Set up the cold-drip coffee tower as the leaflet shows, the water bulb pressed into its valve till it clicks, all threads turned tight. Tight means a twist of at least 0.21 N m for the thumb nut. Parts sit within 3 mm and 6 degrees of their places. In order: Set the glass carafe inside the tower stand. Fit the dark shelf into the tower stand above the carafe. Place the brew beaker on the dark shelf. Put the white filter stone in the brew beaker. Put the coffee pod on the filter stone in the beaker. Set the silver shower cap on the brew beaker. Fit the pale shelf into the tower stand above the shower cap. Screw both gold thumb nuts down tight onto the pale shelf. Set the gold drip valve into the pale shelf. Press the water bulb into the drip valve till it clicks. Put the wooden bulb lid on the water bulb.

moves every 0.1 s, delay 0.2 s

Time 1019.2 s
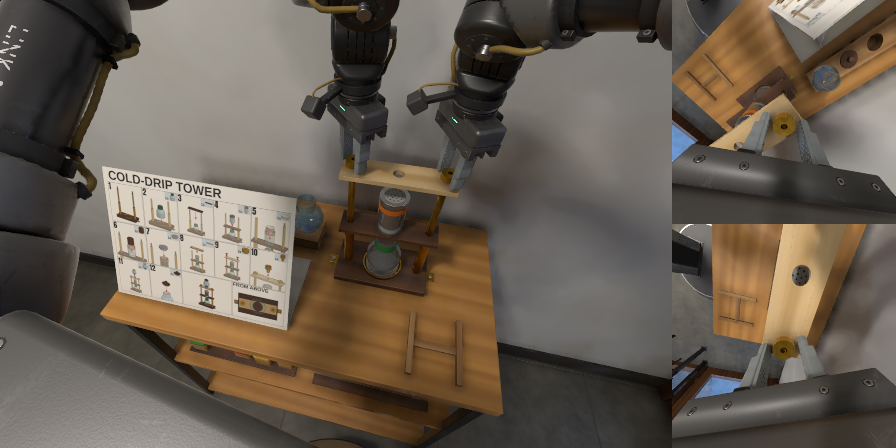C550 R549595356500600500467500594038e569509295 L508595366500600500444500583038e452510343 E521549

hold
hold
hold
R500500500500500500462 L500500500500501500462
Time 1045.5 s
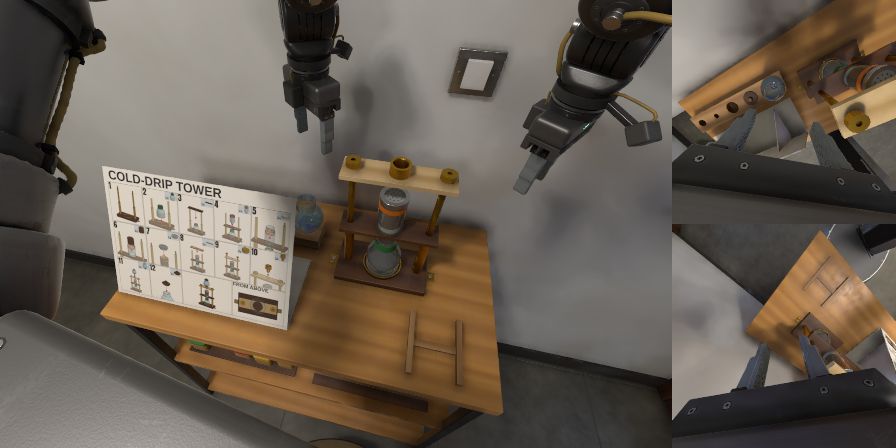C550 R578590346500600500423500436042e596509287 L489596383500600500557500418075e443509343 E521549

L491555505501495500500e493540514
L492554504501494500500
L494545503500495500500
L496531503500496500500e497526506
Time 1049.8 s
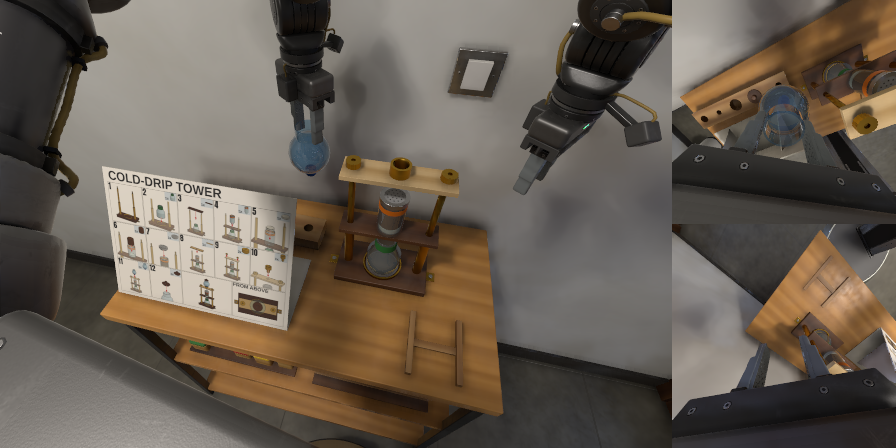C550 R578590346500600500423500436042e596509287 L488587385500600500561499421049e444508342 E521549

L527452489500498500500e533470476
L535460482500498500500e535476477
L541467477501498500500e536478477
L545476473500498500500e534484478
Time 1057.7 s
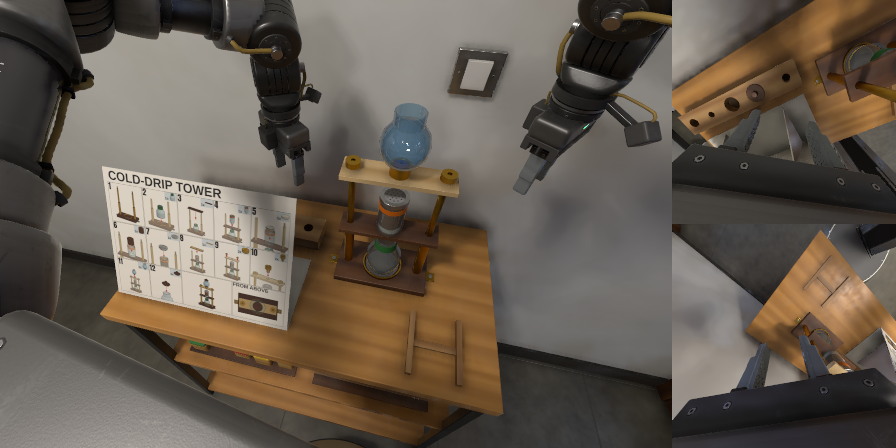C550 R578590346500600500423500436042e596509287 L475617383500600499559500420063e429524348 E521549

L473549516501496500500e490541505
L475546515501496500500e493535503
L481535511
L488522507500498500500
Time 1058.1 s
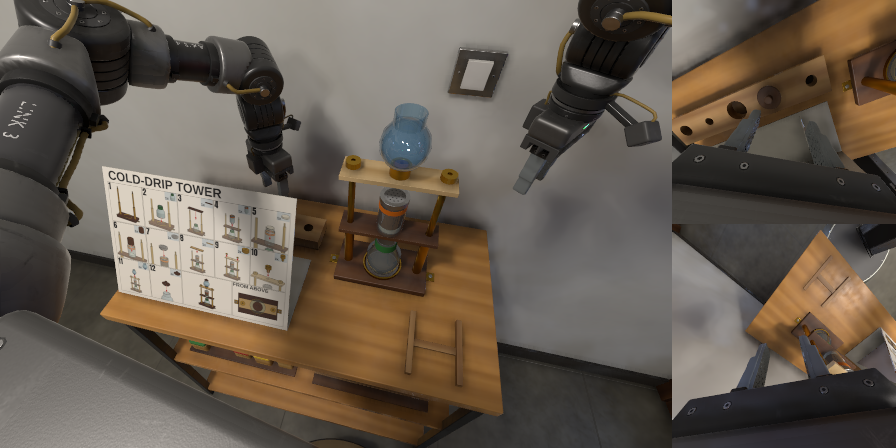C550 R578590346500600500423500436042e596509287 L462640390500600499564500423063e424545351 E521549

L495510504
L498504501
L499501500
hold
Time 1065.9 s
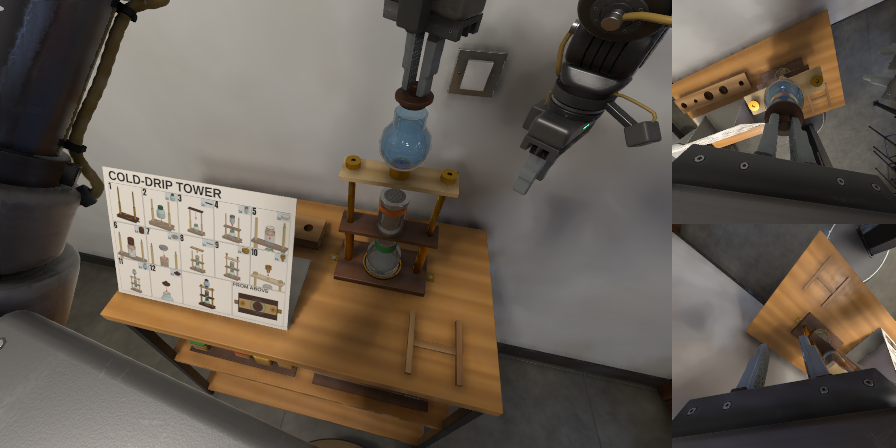C550 R578590346500600500423500436042e596509287 L529559361500600500566500425016e478490320 E521549

L500510500
hold
L500502500
hold
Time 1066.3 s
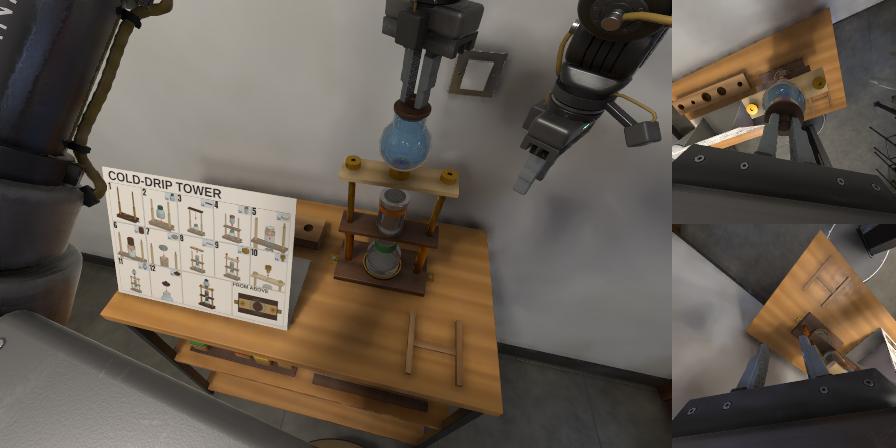C550 R578590346500600500423500436042e596509287 L529563361500600500566500425016e477492321 E521549

hold
L500500500500500499520
hold
hold
hold
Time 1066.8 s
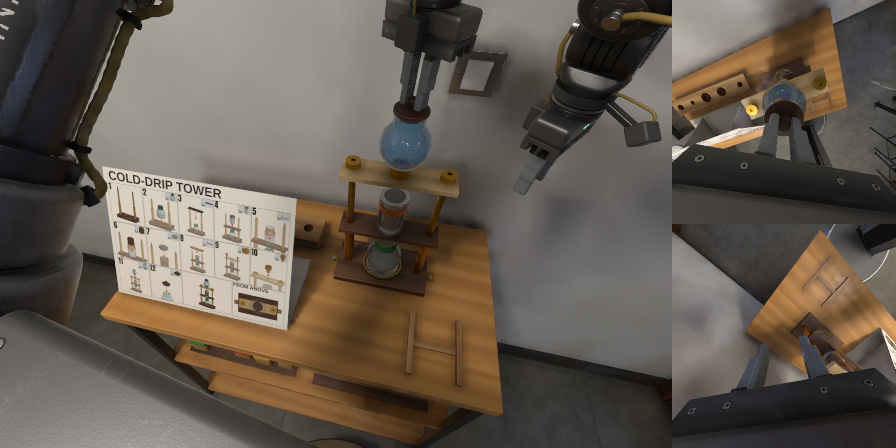C550 R578590346500600500423500436042e596509287 L529563361500600500566500425019e476492322 E521549

L500500499
hold
L500496500
L500488500
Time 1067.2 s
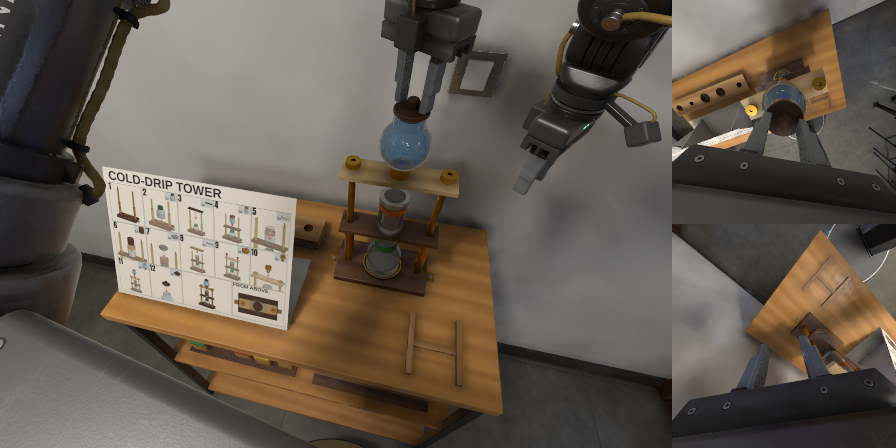C550 R578590346500600500423500436042e596509287 L529564361501600500566500425036e476492322 E521549

L496483496
L489482490
L477485481
L465491471e452480499
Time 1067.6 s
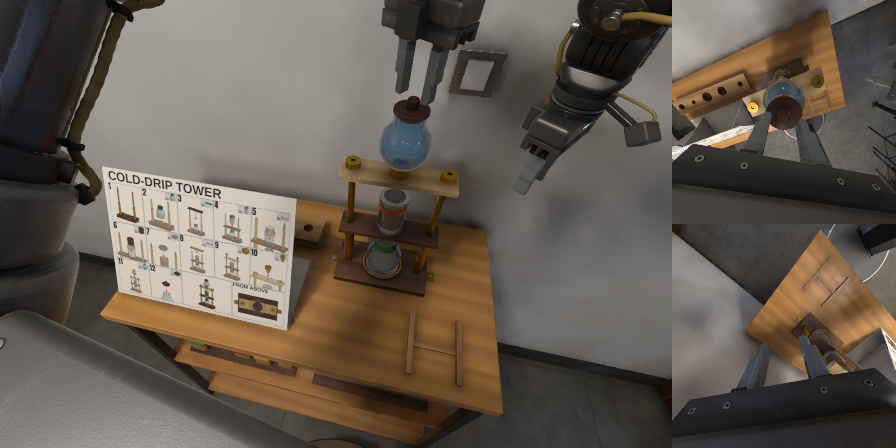C550 R578590346500600500423500436042e596509287 L528559360501600500566500425036e476490320 E521549

L458497466e444480498
L457501465
L464502469499500500500
L475502478
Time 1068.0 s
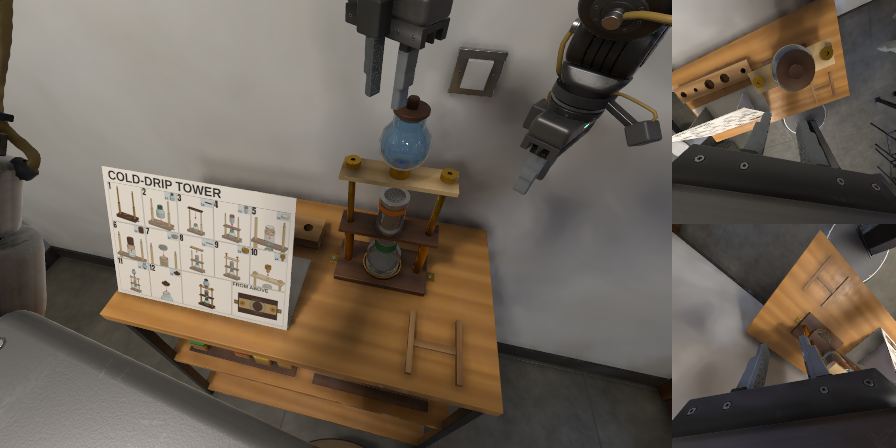C550 R578590346500600500423500436042e596509287 L512556347501600501566500425036e453481320 E521549

L486501487
hold
hold
hold
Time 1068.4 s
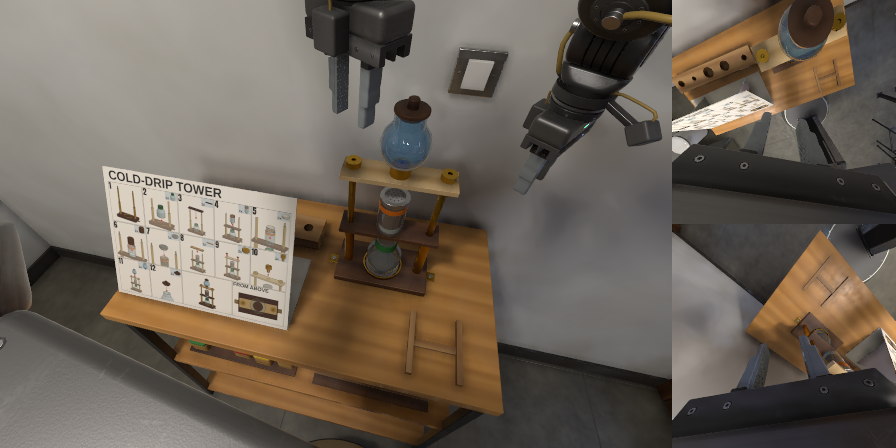C550 R578590346500600500423500436042e596509287 L505556341501600500566500425036e443480320 E521549

hold
hold
hold
hold
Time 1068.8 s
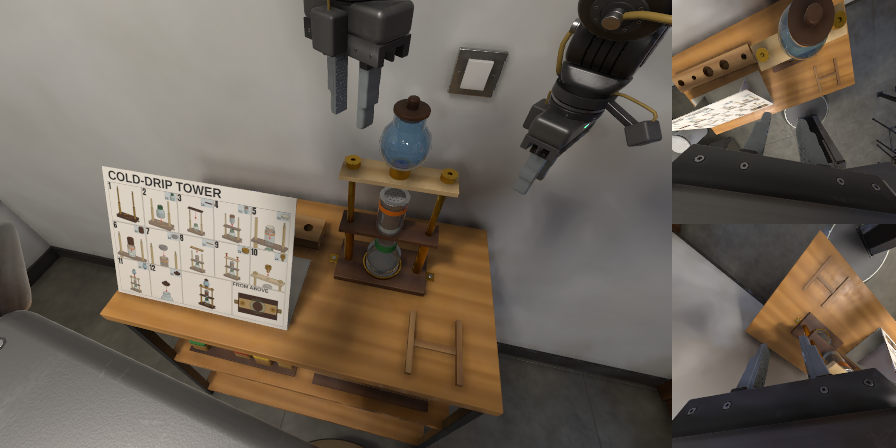C550 R578590346500600500423500436042e596509287 L505556341500600500566500425036e444480320 E521549

hold
hold
hold
hold
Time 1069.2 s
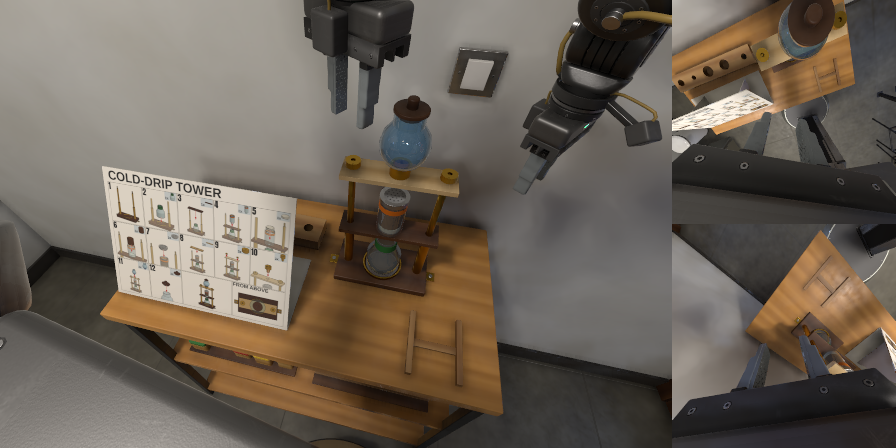C550 R578590346500600500423500436042e596509287 L505557341500600500566500425036e444480320 E521549

done
